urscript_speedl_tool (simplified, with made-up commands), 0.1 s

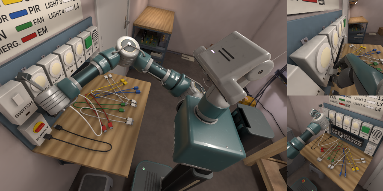R -349 486 412, -66 74 12, 22 4 97, 4, tips 11 38 122, 15 69 126, 7 45 63, -10 43 56, -22 42 51. Base. Camera 738, 11 71 70, 99 -15 0

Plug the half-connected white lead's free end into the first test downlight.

speedl(in_tool([0.000, 0.000, 0.000, 0.00, 0.00, 0.00]), a=5)
rq_move(255)
set_thumb([0.000, 0.000, 0.000])
set_index([0.001, 0.010, 0.006])
set_middle([0.000, 0.000, 0.000])
set_ring([0.000, 0.000, 0.000])
set_little([0.000, 0.000, 0.000])
set_base([0.000, 0.000, 0.00])
